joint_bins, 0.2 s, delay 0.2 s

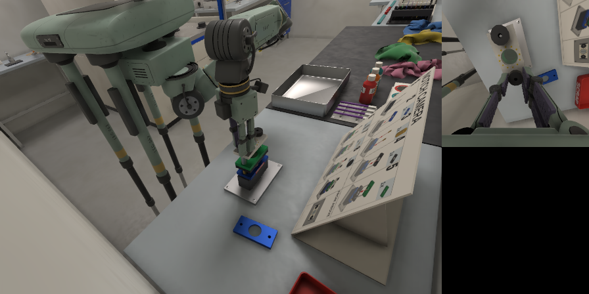R joints -46 117 61 124 51 96 -151, 509 -152 172, 0 0 -100, 89 -45 0, 26. Torso joints 611. Base. Camera 722 -529 532, -46 62 -64, 86 48 -16

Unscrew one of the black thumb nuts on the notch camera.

128 128 129 127 127 128 127 46 128 128 128 128
